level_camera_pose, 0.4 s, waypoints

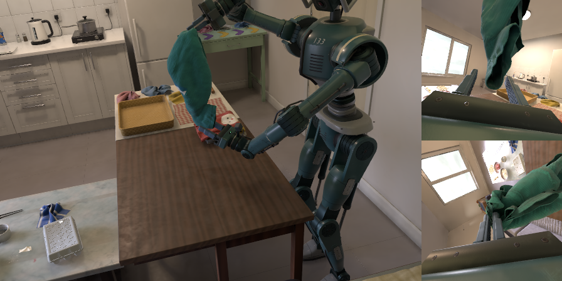R -98 287 1398, -85 46 -26, 48 88 -1, 7. L -79 664 1355, -83 -41 39, 42 2 91, 61. Base. Camera 1656, -4 48 88, 100 9 0
R476572599415546474548588499007 L480666589417459539542502591061 B500500500

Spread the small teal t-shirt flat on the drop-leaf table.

R476572599415546473548588499006 L475665592417460539541502591061
